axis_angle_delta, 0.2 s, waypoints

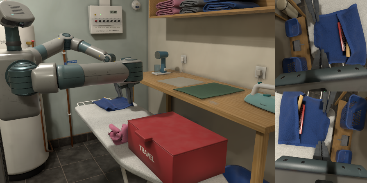R 668 78 918, 17 23 -96, 98 0 18, 3. L 668 234 917, 17 -26 -95, -98 1 -17, 4. Base. Camera 38 -1261 1369, 44 86 -25, 89 -46 -2

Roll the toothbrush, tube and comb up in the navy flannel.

right position: 0.3 0.1 -1.3; rotation: -0.14 -0.99 0.00 1.6; gripper: 0.2
left position: 0.3 0.0 -1.3; rotation: -0.15 -0.94 0.30 1.8; gripper: 0.2
base: 0.0 0.0 0.0
